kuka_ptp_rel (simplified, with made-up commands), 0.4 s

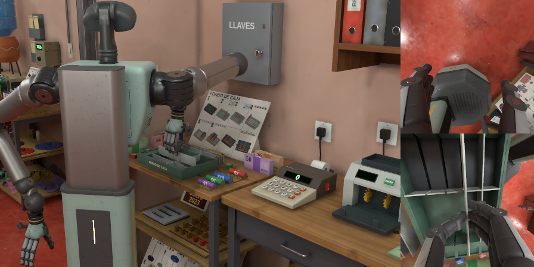R joints 102 35 -113 112 -68 9 24, 460 -140 879, -8 8 -99, -78 62 12, 0, tips 0 -8 144, 23 7 146, 0 7 146, -23 6 146. L joints 33 63 -121 99 -5 -32 -88, 134 371 508, 0 0 -100, 97 -25 0, 126, tips 0 76 145, 23 -74 147, 0 -74 147, -23 -74 147. Torso joints 710. Base. Camera -1549 -560 1518, 95 14 -26, 15 -99 0

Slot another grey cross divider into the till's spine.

R: PTP_REL {A1 -0.91, A2 -0.38, A3 -0.90, A4 -0.57, A5 1.07, A6 -0.97, A7 -0.32}
L: PTP_REL {A1 -0.05, A2 -0.10, A3 0.00, A4 -0.16, A5 0.04, A6 0.06, A7 0.02}
